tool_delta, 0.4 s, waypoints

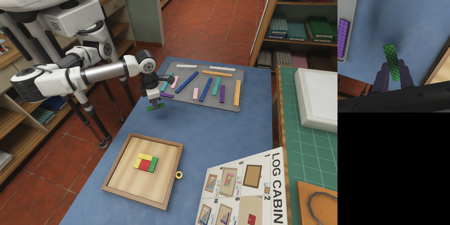R -110 548 507, 0 100 0, 28 0 -96, 20. Base. Camera 638, -7 77 64, 100 9 0

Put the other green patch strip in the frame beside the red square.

R436634499500500535480
